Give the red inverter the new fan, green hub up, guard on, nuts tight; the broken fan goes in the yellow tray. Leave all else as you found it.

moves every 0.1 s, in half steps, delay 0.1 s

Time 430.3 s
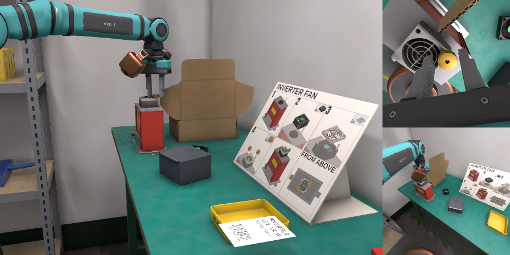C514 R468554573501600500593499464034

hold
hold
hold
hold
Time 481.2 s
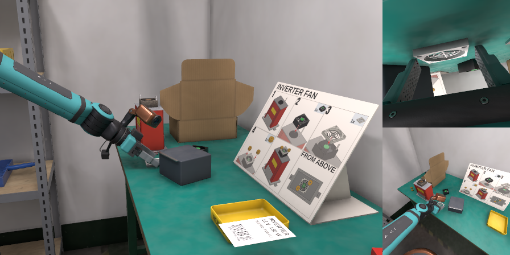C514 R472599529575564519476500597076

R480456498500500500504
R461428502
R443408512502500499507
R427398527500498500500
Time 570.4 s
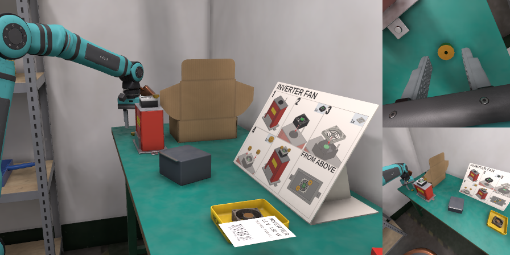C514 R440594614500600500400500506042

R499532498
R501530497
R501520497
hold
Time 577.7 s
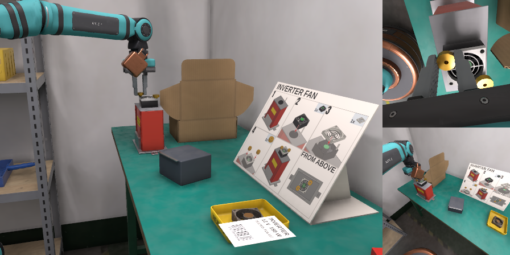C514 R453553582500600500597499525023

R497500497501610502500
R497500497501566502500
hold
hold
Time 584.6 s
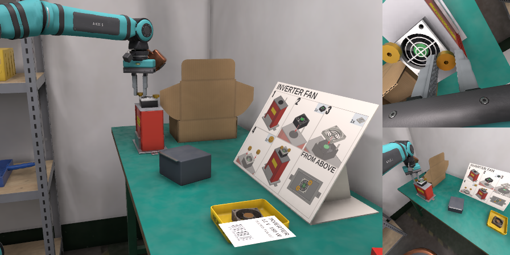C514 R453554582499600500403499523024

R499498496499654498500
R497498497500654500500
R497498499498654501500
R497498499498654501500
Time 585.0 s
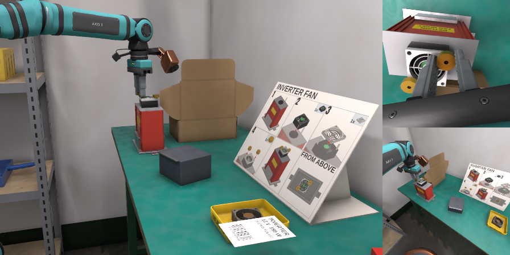C514 R453554582500600500450500587024

R499498498498654501500
R499498498498654501500
R499498498498654501500
R499498498498654501500
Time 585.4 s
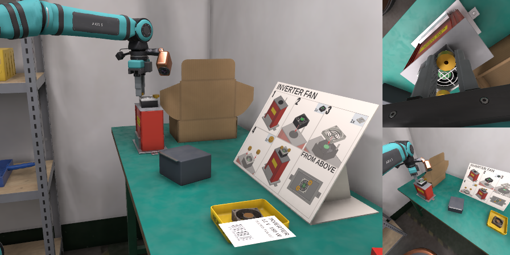C514 R453554582500600500530500595024

R499500498498654501500
R497500499498654501500
R497500499500654500500
R497500499500654500500
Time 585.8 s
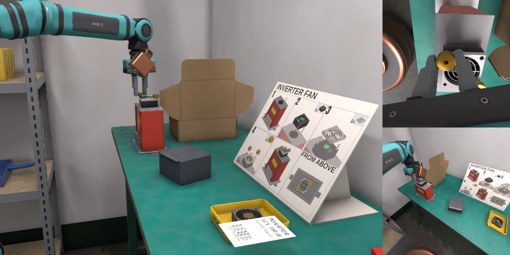C514 R453554582500600500590500543024

R497500499500646500500
R499500498501608502500
R499498498501564502500
hold
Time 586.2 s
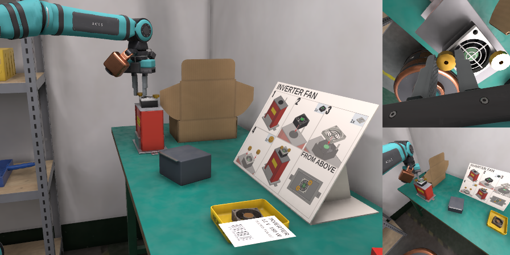C514 R453554582500600500595499468024

hold
hold
hold
R497498499500454500510
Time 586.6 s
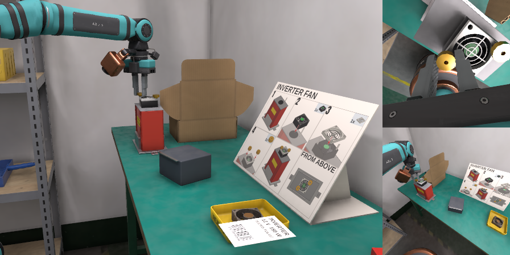C514 R453554582500600500590500457024

R497498499500408500500
R497498499500370500500
R499498498500354500500
R499498498500348500500
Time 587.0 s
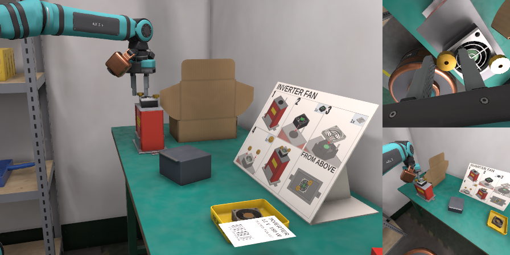C514 R453554582500600500600500491034

R499498498500346500500
R497498499502346499500
R497496499502346499500
R497496499502346499500
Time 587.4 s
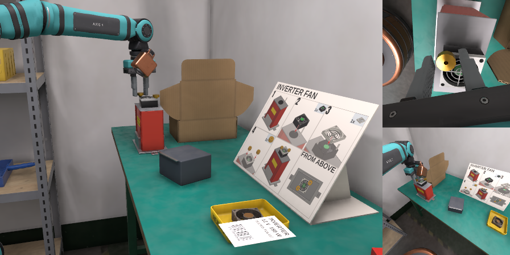C514 R453554582499600499575501566034

R499496498500346500500
R499498498500346500500
R499498498500346500500
R499498498502346499500
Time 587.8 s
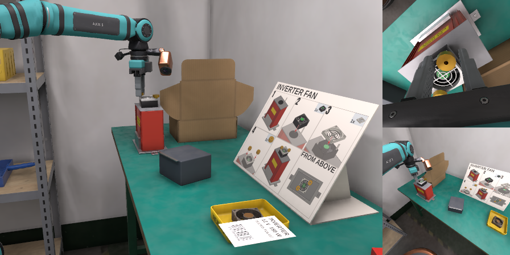C514 R453554582500600499503501600034

R499496498502346499500
R499496496502346499500
R497496499502346499500
R497498499501346502500
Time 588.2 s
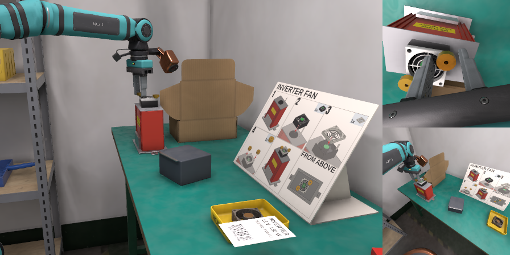C514 R453554582500600499428500570034

R499498498501346502500
R499498498501346502500
R499498498501346502500
R499496498502346499500
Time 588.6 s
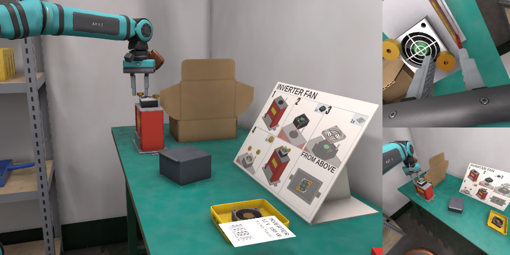C514 R453554582500600499400500495034

R499498498500348500500
R499498498500348500500
R499498498501346502500
R497498499501346502500
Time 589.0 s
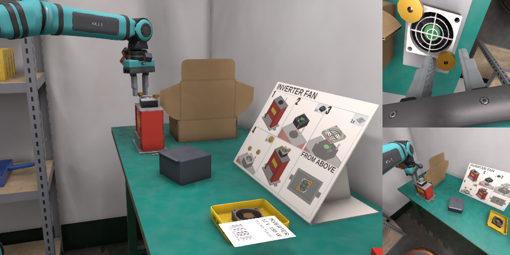C514 R453554581500600500428500431034

R499496498501346502500
R497496499500346500500
R499496498500354500500
R499498498500392500500
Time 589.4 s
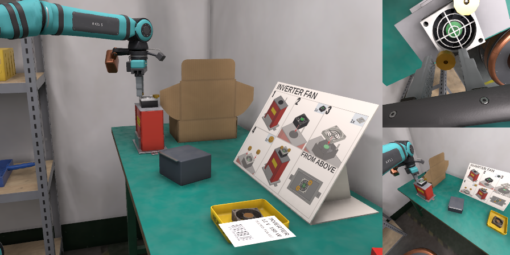C514 R453553581500600500512500401034

R499498498500436500500
hold
hold
hold
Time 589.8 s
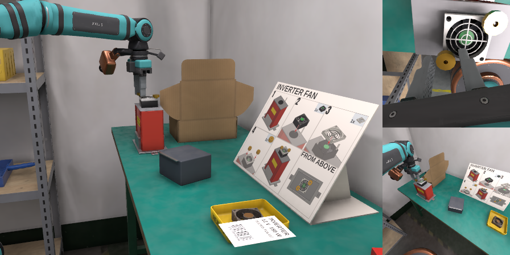C514 R453553581500600500556500417034

hold
R497498499500500500485
hold
hold
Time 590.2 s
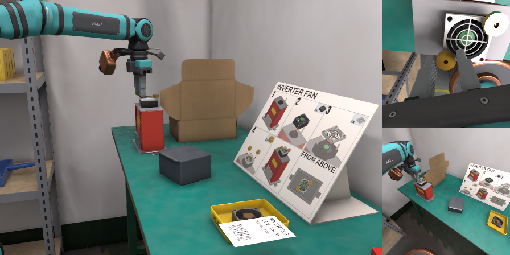C514 R453553582500600500557500418025

R499498498
R499498498500508500500
R499498498500546500494
R499498498500590500500
R499498498500628500500
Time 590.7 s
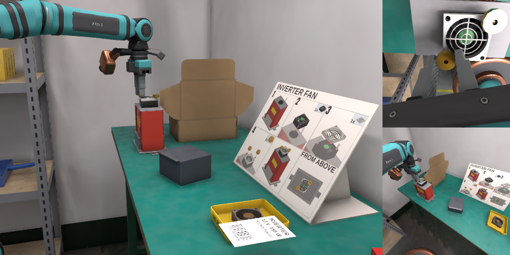C514 R453553582500600500548500412024

R499498498498644501500
R499498498498650501500
R499498498500652500500
R499498498499654498500
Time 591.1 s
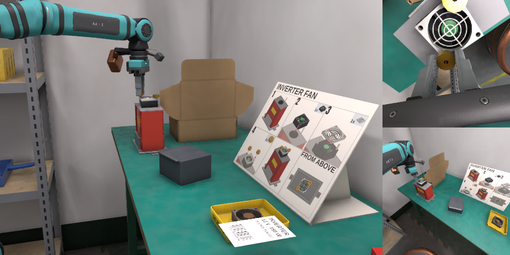C514 R453554582499600500475500403024

R499498498499654498500
R499498498499654498500
R499498498499654498500
R499498496499654498500
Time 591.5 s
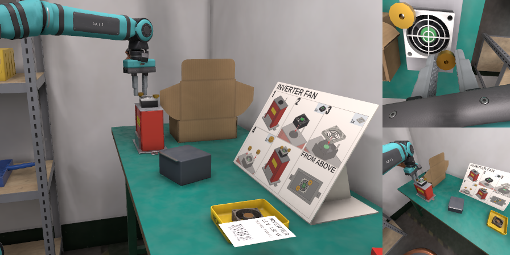C514 R453554582500600500412499453024

R499498496499654498500
R499498496499654498500
R499498496499654498500
R499498496499654498500
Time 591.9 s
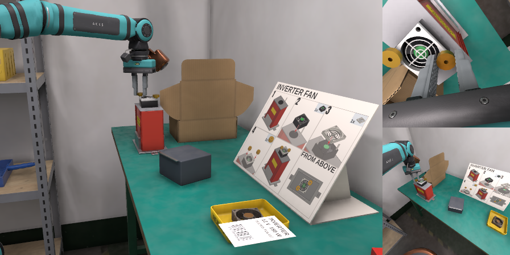C514 R453554582500600500405499532024

R499498496499654498500
R497498497498654501500
R497498497498654501500
R497498497498654501500
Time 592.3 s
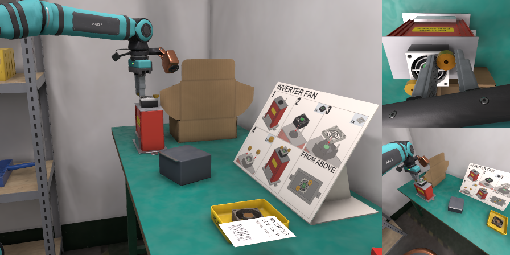C514 R453554582500600501459499591024

R497498497498654501500
R497498497498654501500
R497498499498654501500
R497498499498654501500
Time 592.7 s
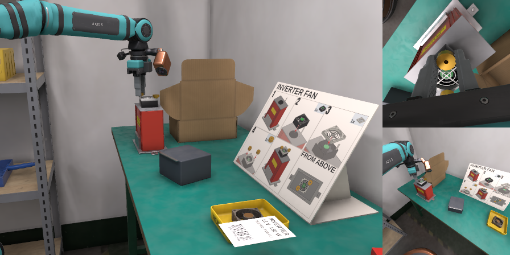C514 R453554582500600500539499592024

R497498499498654501500
R497500499498654501500
R497500499501654502500
R497500499501654502500
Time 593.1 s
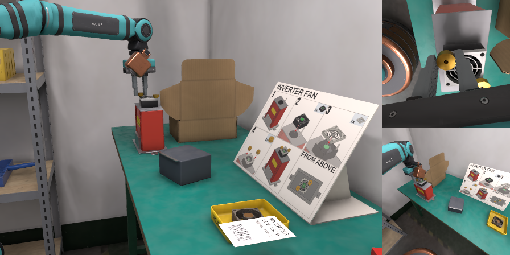C514 R453554582501600500594500534024

R497500499501646502500
R497500499500608500500
R497500499500564500500
hold
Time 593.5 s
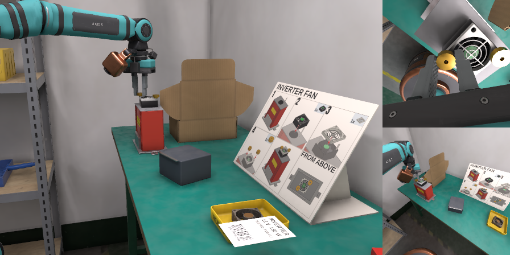C514 R453554582500600500593500464024

hold
hold
hold
R499498498501454502510
